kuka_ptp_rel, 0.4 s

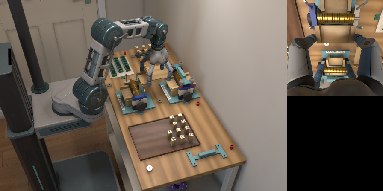R joints 53 -77 17 97 0 66 -21, 512 22 153, 0 0 -100, 71 70 0, 127, tips 0 -80 158, 81 0 158, 0 66 160, -67 0 160. Torso joints 589. Base. Camera 73 -1135 1141, 23 70 -68, 95 -31 0

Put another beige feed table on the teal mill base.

PTP_REL {A1 0.09, A2 -0.22, A3 0.87, A4 1.07, A5 -0.04, A6 -1.96, A7 0.17}
GRIP(112.7)
